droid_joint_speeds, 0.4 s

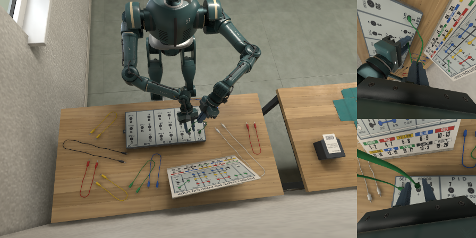R joints 78 8 -89 74 44 -65 63, 621 40 119, 63 13 -77, 21 -98 1, 30. L joints 92 30 -80 78 90 -69 143, 615 79 261, 36 -40 -84, 93 17 31, 3. Torso joints 370. Base. Camera 948 -109 1243, -33 8 -94, 11 99 4

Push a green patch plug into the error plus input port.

[0.00, -0.01, 0.00, -0.01, 0.00, 0.00, -0.01, 1.00, 0.00, 0.00, 0.00, 0.00, 0.00, 0.00, 0.00, 0.95, 0.000, 0.000, 0.000, 0.000]
